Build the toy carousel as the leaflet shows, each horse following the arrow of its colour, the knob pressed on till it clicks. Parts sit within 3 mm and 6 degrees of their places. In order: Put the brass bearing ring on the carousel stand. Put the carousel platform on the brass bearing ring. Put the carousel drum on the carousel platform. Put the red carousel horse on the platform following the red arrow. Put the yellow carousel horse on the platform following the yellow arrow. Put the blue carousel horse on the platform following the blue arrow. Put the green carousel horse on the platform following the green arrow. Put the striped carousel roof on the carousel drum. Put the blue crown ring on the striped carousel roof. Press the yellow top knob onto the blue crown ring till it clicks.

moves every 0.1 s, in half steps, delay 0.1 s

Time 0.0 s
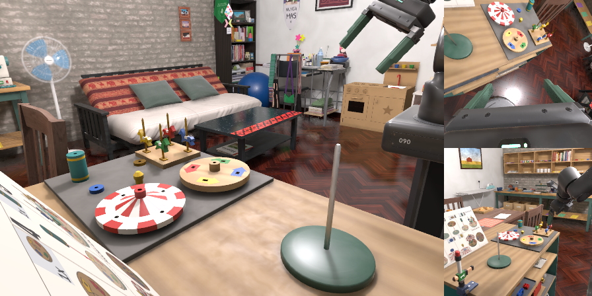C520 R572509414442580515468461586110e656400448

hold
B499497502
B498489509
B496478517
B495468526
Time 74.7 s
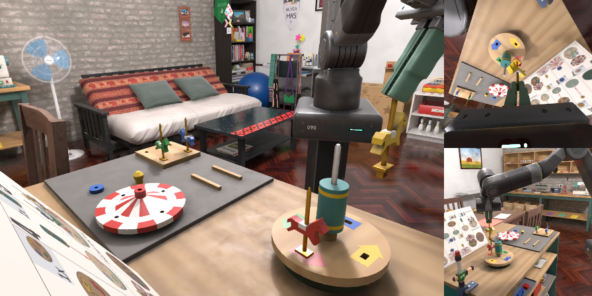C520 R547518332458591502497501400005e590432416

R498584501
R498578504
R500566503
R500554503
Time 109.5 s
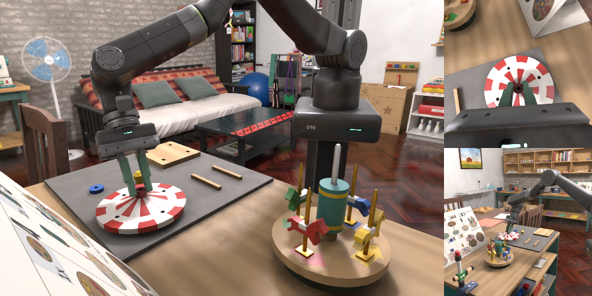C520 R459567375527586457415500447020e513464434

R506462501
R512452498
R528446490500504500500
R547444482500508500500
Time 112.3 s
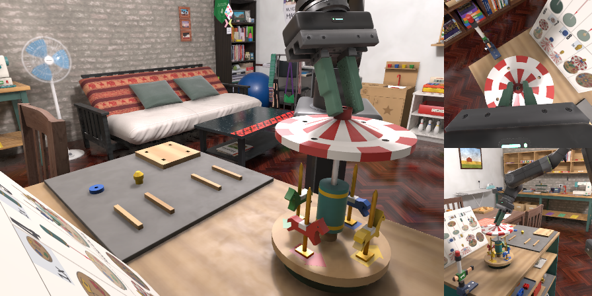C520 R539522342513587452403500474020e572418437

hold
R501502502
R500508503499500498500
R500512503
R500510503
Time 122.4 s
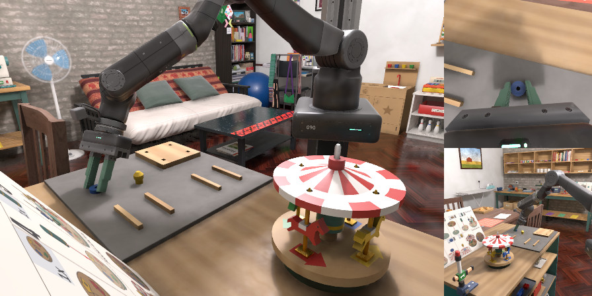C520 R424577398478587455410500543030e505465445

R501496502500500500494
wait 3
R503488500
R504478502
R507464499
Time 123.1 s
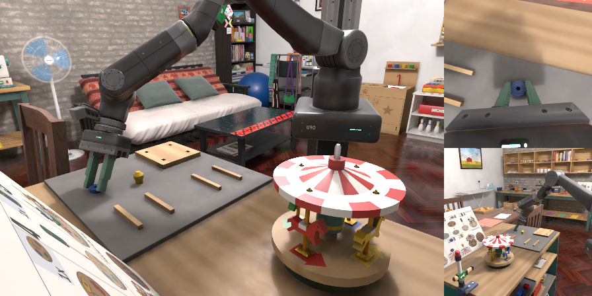C520 R424576398478587455410500543030e506464445

R515454496
R536450484500496500500
R560456472500492500500
R583456459500488500500
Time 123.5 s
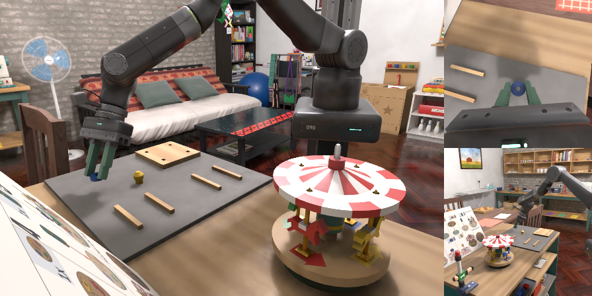C520 R428567397479587455409500542030e510457446

R598456452500486500500
R608454449500486500500
R612454448500484500500
R613452445500484500500
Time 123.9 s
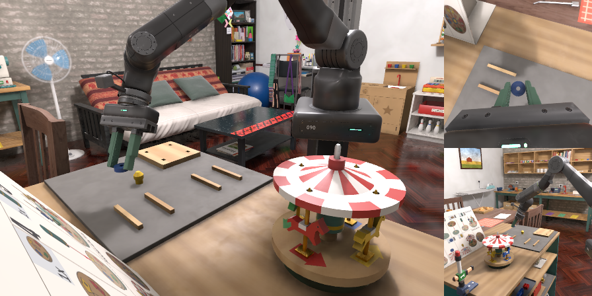C520 R451557385483586453405499532030e525441441

R611452447500484497500
R612452448500484497500
R612452448500484500500
R614452447500484500500
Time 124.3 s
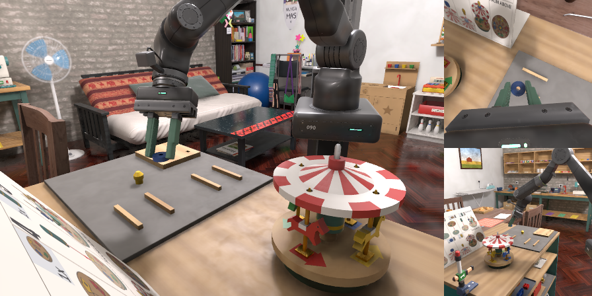C520 R475547373489587451402500521030e541430439

R614454447500486500500
R613454445499486498500
R611452447499484498500
R609452448500484500500
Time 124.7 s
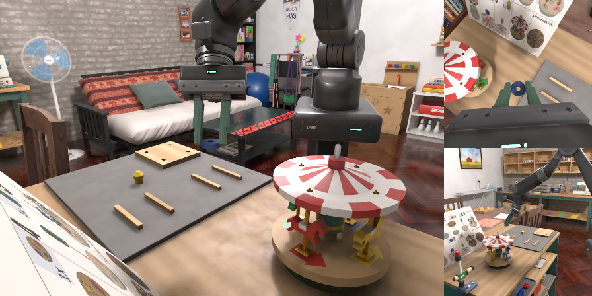C520 R496538363494587450401500511030e552424438

R608454449500484500500
R602462454500486500500
R588470460500488500500
R572482465499492498500
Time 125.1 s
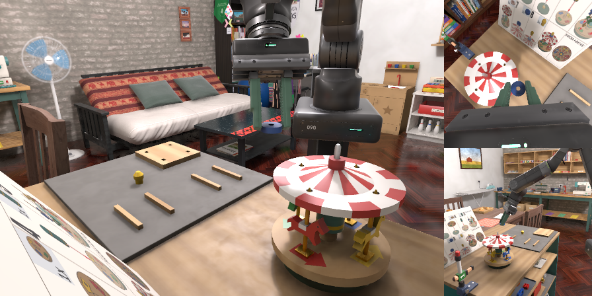C520 R519529352499587450400499500030e565419438

R560494472
R551504477
R543510481
R534510485
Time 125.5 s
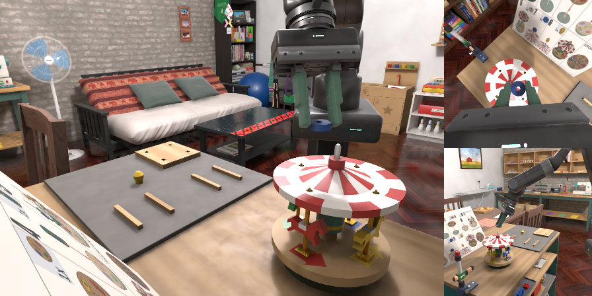C520 R533527345502587450400500497030e572418436

R524506491
hold
R503500500
hold
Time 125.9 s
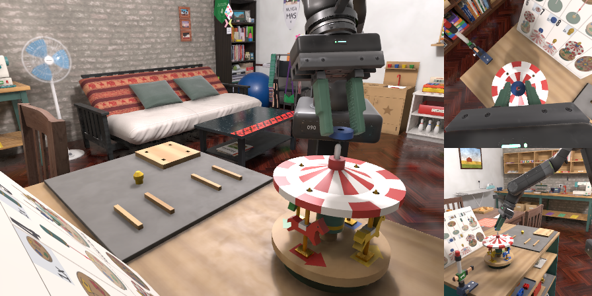C520 R538529342502587450400500497030e574419434

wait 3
R500498503
R498498504
hold
hold
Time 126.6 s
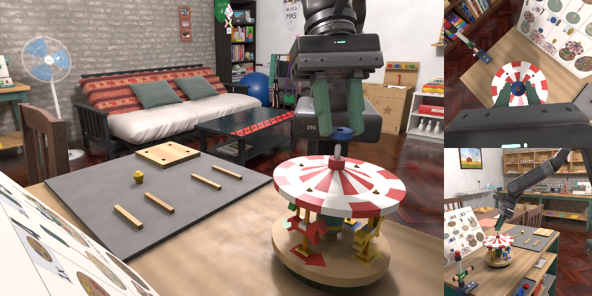C520 R538529342502587450400500497030e574419434

hold
R501500502
R501504502
R501508502
R500510500
R500508500
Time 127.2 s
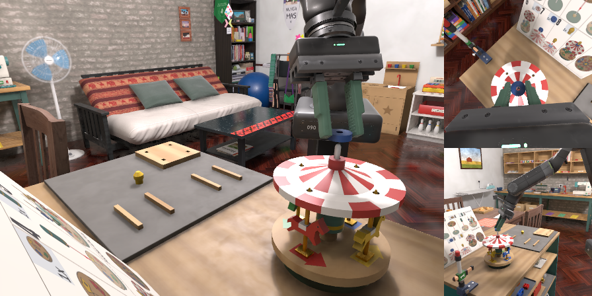C520 R538530342502587450400500496030e573419434

R501508502
R503508503
R501510502
R501508502
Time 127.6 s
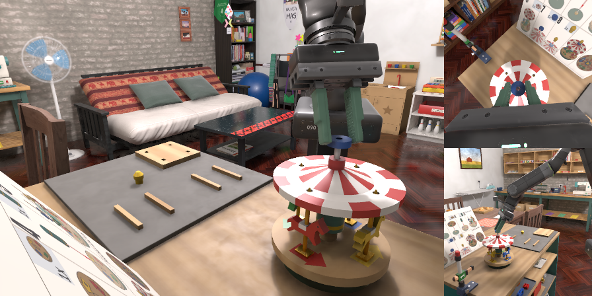C520 R538533342502586450400500497030e573420432

R501508502
R501508502
R501508502
R501508502
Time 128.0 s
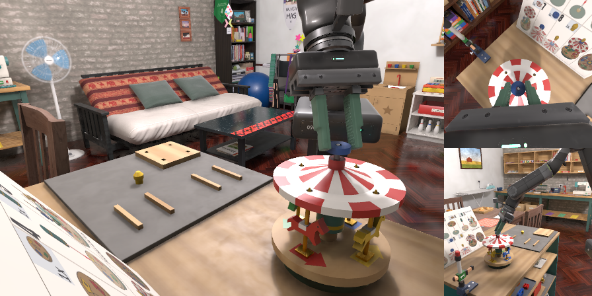C520 R538535342502587450400500497030e573421431

R501508502
R501506502
hold
hold
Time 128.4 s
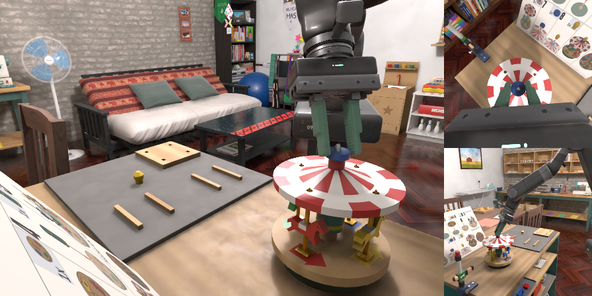C520 R538536342502587450400500497030e572422430

hold
R501498502500500500518
hold
hold
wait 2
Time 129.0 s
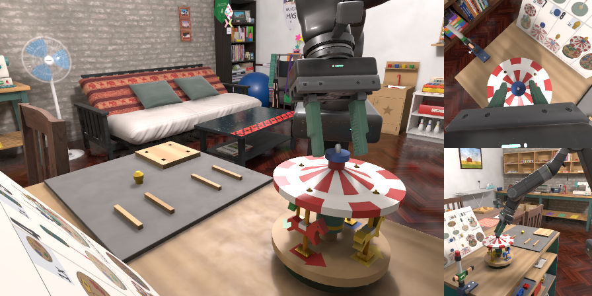C520 R538537342502587450400500497048e572422430

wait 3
R499490508
R500478516
R497462525
R489456534500502500497
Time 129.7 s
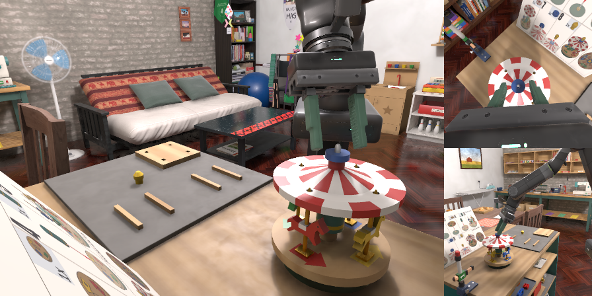C520 R538533344502587450400500496048e573420432

R466472548503508500500
R441496558504514499500
R418518564504518499500
R406532568504522499500
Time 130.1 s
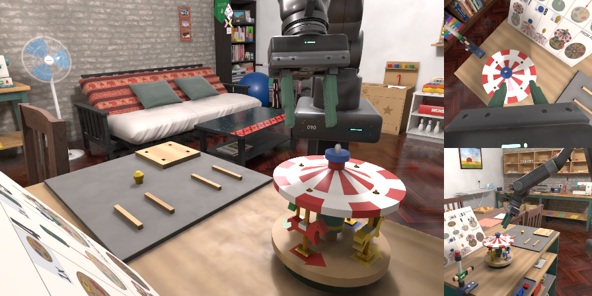C520 R529530355499587451400500504045e571416440

R400538570504524499500
R401538572504524499500
R400538570504524499500
R400538570504524499500
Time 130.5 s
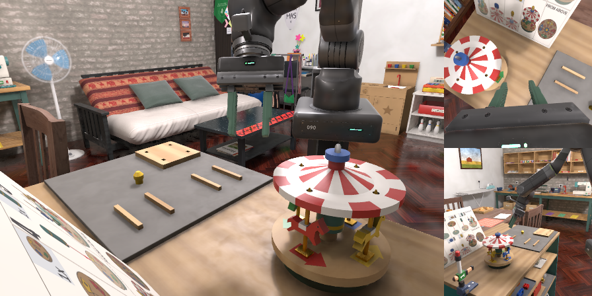C520 R507538370492589455402502521045e561418441

R400538570503524500500
R401538572503524500500
R401538572503524500500
R400536570503524503500
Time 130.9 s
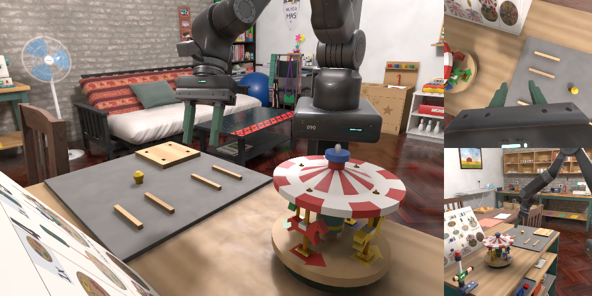C520 R482548387484590460409502541045e544425443

R400538570503524503500
R401538569501524502500
R407534567500524503500
R415532561500522503500
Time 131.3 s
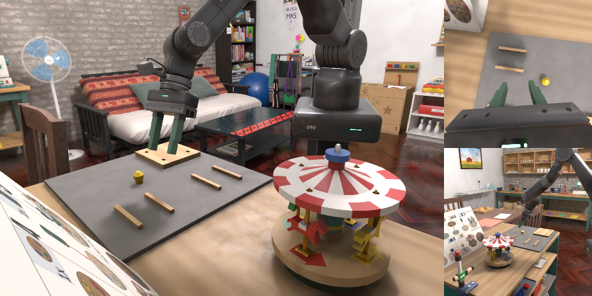C520 R462555400477590464416501554045e534431445

R432530550500518503500
R448528537501512502500
R472524520501506502500
R492518506
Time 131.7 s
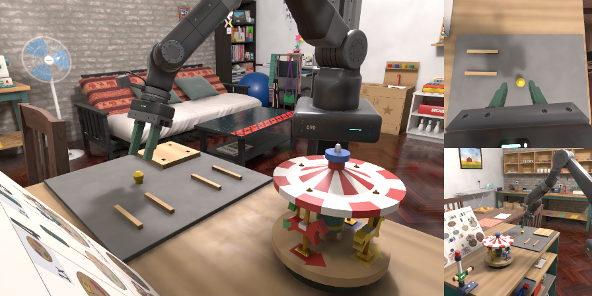C520 R447563409472590467423500564045e522439448

R501510502
hold
hold
R503498500
hold
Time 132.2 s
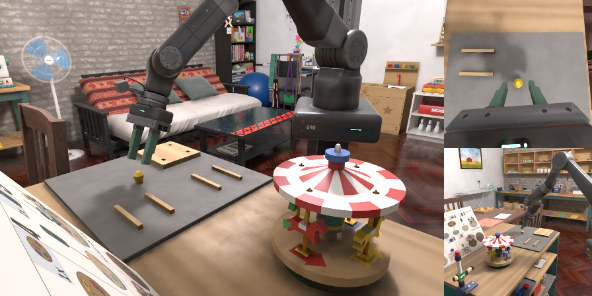C520 R447565409472590467423499564045e521440447

hold
R503498500
R504498499
hold
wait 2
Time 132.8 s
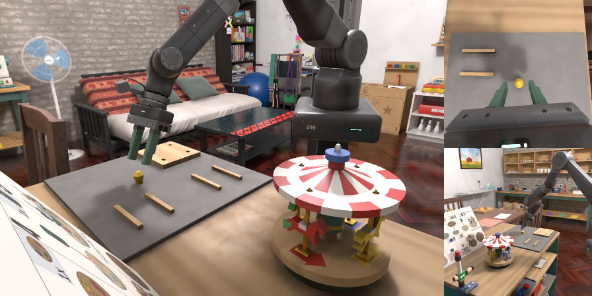C520 R448565409472590467423499564045e522440447

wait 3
R500514500497502500500
R496528498
R495532497
R497528497
R499524498
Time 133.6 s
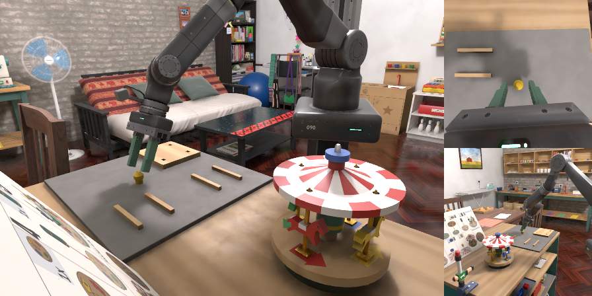C520 R447570408472590466424500565045e518445445

R499518498
R499508498
R502502499
hold
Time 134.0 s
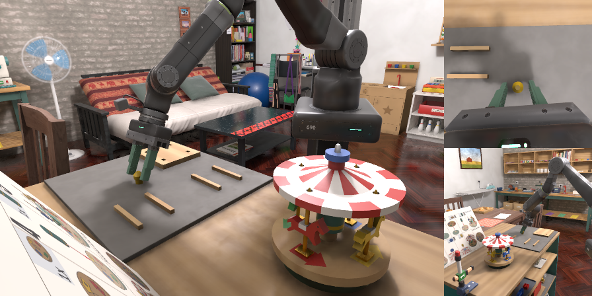C520 R446574408472590466424500565045e517447445

R503498503500500500460
R503498503500500500460
R501498502500500500460
hold
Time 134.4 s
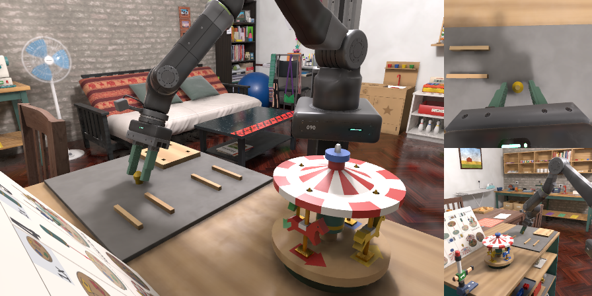C520 R446574408472590466424500565045e517447445

R503498500500500500460
hold
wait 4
R501486502
R503476500
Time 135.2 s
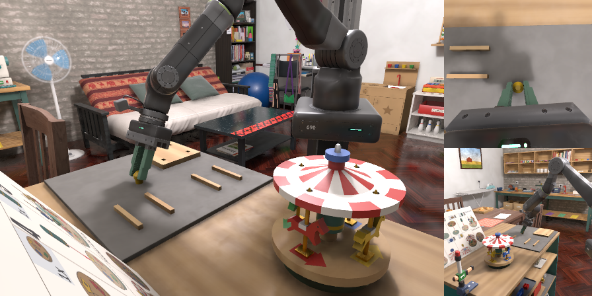C520 R446574408472590466424501565023e517447444

R506464498
R512456493
R532450479500492500500
R554452465500484500500
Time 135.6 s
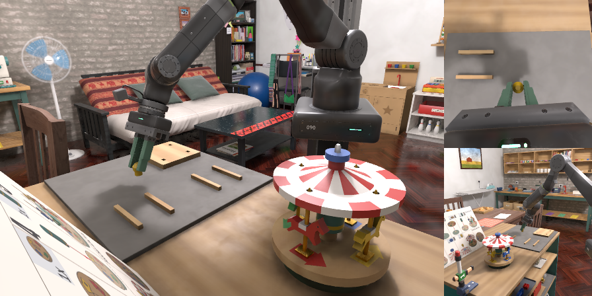C520 R448566407472590466423501564023e522440446

R574452448500480500500
R589452439500478500500
R598450434500476500500
R601446431500474500500
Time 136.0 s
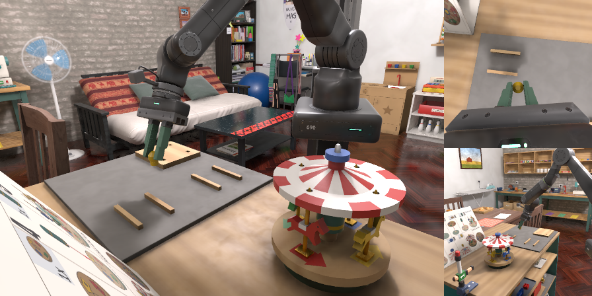C520 R462557397477590463415500553023e531433443

R600446430499474498500
R600446430499474498500
R601448431499474498500
R603446430500474500500
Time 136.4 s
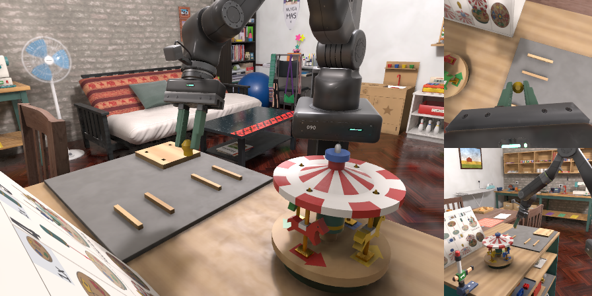C520 R483546381484590459407500536023e546425441

R601446431500474500500
R601446431499474498500
R599448431499474498500
R597450432500474500500
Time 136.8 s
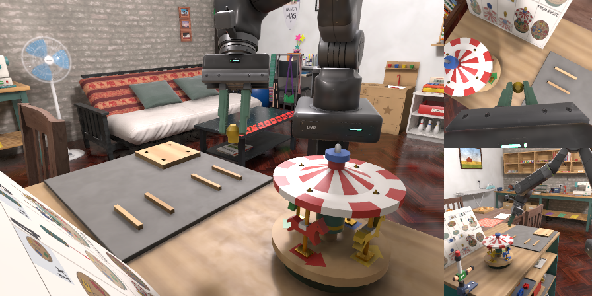C520 R506534366493590457402500517023e559419440

R590456440500476500500
R581464448499480498500
R567480456499486498500
R554492462
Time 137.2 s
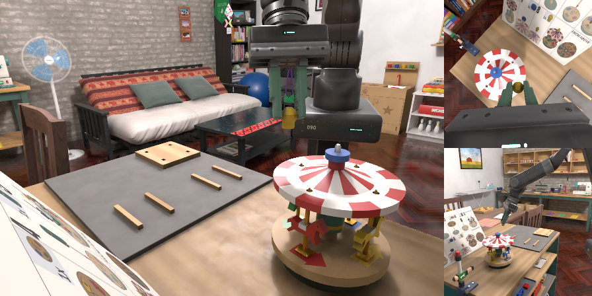C520 R525525352500590456400500500023e569417439

R546504468
R540510473
R531510481
R521506488
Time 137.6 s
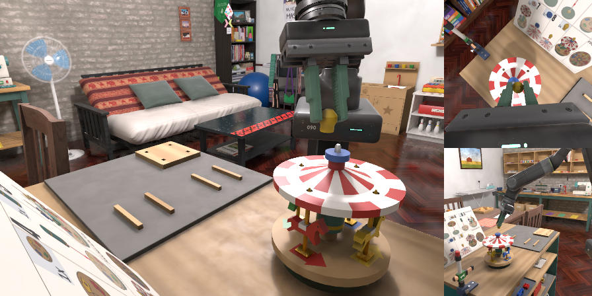C520 R536526345502590456400500497023e573418436

hold
R503498500
R501498502
hold
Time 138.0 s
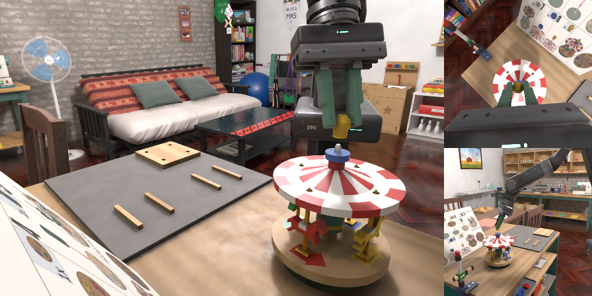C520 R538527343502590456400501497023e574419434

hold
hold
R500498503
hold
R500498503
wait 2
R500504503
R498510501
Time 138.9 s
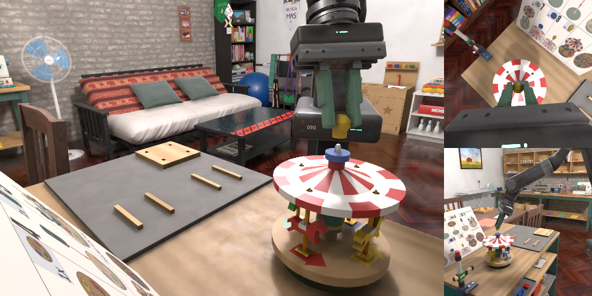C520 R538527343502590456400501497023e574419434

R500512500500500503500
R501512502
R503510503
R501510502
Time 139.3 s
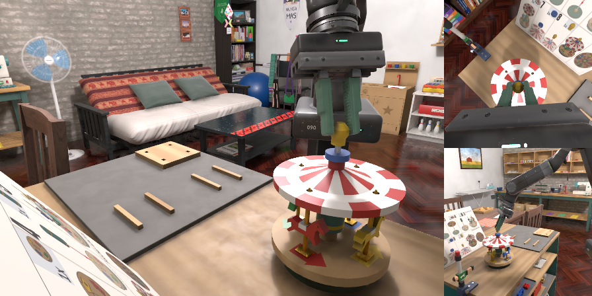C520 R538530343501590456400499497023e574420433

R501506502
hold
hold
hold
R501502502
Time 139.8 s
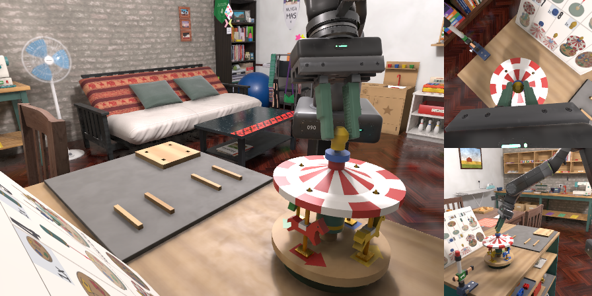C520 R538531343501590456400499497023e574420432

R501506502
R501508502
R500510503
R500514503
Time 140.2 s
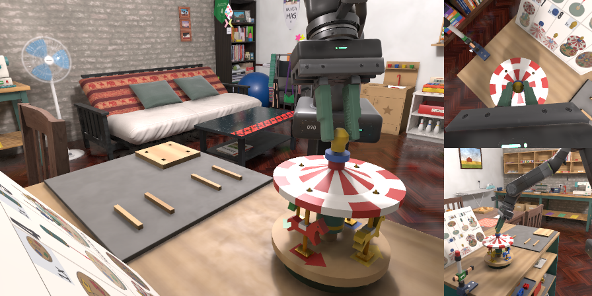C520 R538531343501590455400499497023e574420432

R500516503
R500520503
R500522503
hold
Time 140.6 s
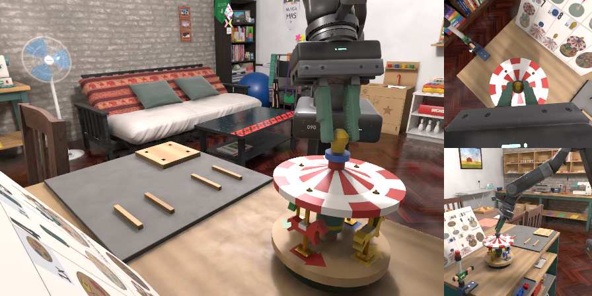C520 R538532343501589455400499497023e574420432

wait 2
R501512502
R501506502
R500500503
R500496503
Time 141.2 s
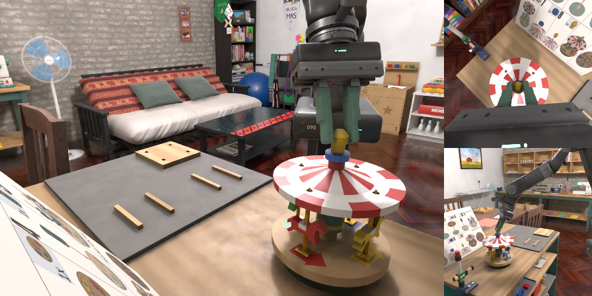C520 R538532343501589455400499497023e574421432

R500494503
hold
hold
R500498503
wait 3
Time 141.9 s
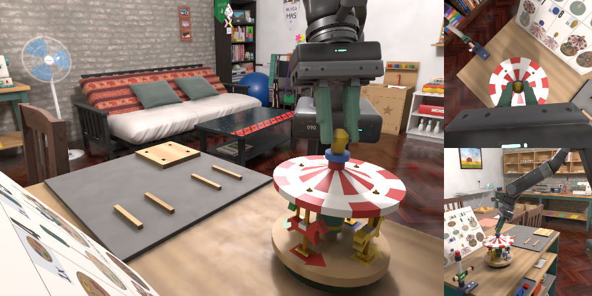C520 R538532343501590456400500497023e574421432

hold
hold
hold
hold
R501498502500500500517
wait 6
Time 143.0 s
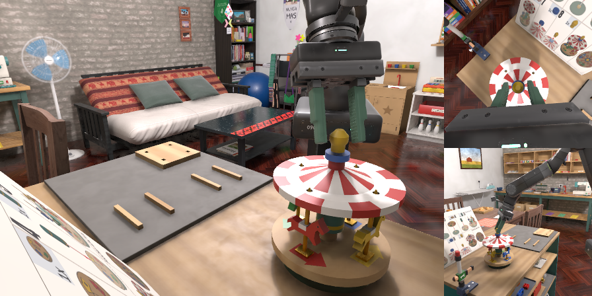C520 R538532343501590456400500497040e574421432

hold
R501478507500500500520
R499458511
R500446516
R501444517500500500520
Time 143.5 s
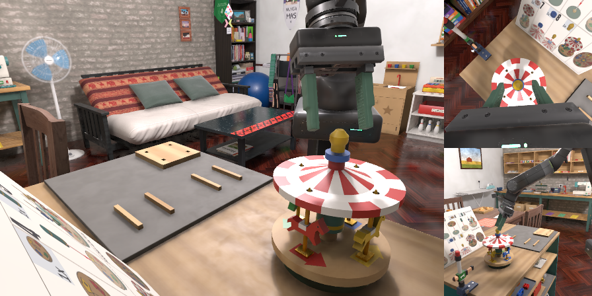C520 R538526344501590456400500497060e574419435

R501442520
R500438526
R499430531
R499426537
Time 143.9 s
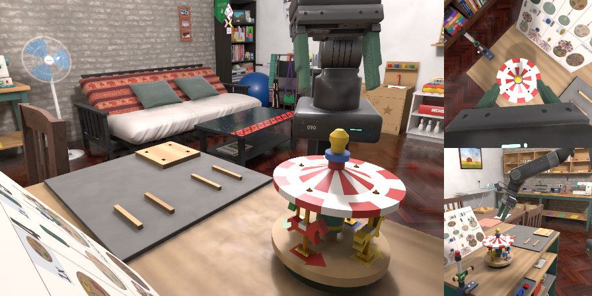C520 R538511350501590456400499497080e577412446

R499438531
R500458523
R500480510
R501492504
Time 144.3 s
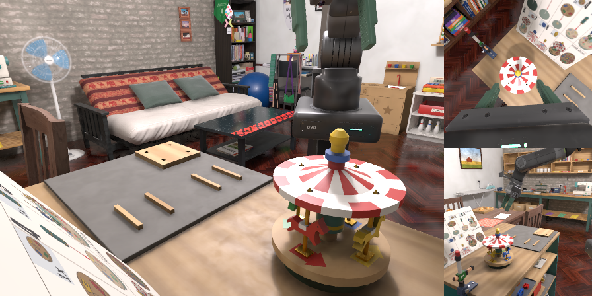C520 R538502355501590456400499497080e579408453

hold
hold
hold
hold
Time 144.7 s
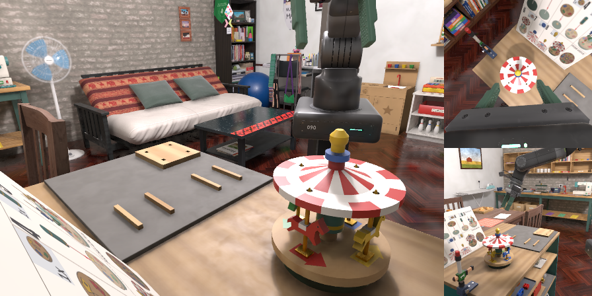C520 R538501355501590456400500497080e579408453

hold
hold
hold
hold
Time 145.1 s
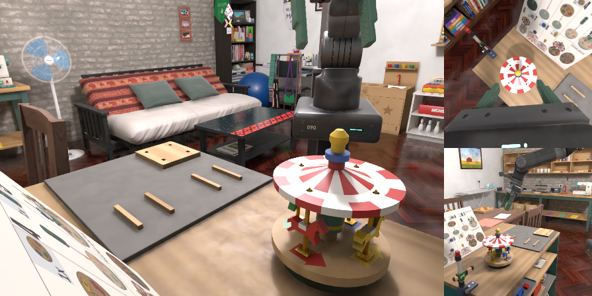C520 R538501355501590456400500497080e579408453

done
